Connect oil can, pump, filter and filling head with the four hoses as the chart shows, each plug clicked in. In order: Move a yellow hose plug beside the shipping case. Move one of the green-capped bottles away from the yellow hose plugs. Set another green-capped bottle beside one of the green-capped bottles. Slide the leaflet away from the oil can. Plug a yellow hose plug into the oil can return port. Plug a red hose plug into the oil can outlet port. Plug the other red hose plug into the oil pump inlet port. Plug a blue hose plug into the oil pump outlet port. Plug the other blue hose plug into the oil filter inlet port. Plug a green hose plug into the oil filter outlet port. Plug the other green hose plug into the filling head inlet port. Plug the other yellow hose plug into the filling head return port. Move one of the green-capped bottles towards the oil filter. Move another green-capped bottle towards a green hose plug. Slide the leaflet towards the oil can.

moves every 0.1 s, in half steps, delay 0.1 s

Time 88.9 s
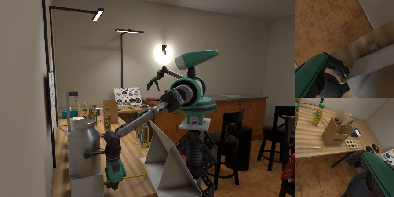C509 R516547722499600500409499540096t515488623i521606624m504606625r487607622l472604602e617532718 L461622451469572562454432557009t512462624i526440626m509437626r490457556l478458551e531536477

L472498504
L480496498
L483494498500502506500
L486500500500504506500t511473486m494518491
L488508510500506506500t506488494i497510495m495514493
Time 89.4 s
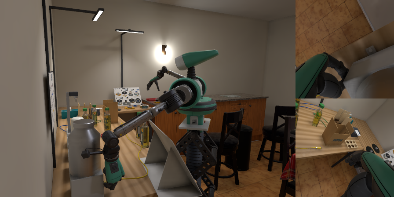C509 R516547722499600500409499541096t515488623i521606624m504606625r487607622l472604602e617532718 L459621448468572561455431557000t512448618i524448624m511441625r490457556l478458551e529536477

L489506514t505494497i498506497m496511495r500500501
L489504517t505499500i499502499m499509496l500500501
Lt504504502i499500500m499506497r500501502l501501502
Lt503509504i500498501m499503499r500501503l501501503
Lr500501504l501501503
